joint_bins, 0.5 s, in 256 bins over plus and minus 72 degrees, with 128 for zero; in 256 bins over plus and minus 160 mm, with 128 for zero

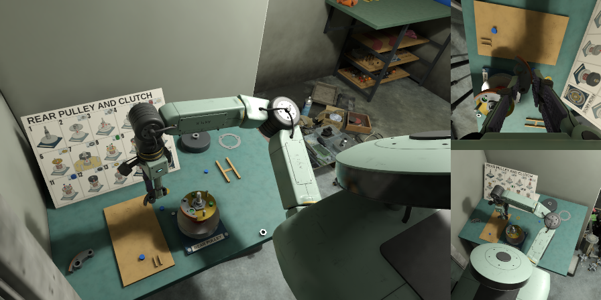R joints 21 113 -74 104 -63 98 -8, 582 267 1005, 0 0 -100, 99 12 0, 24. Torso joints 612. Base. Camera 51 379 1699, 60 -37 -71, -46 -88 7

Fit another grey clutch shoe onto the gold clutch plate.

159 130 146 146 140 132 177 39 127 128 128 128
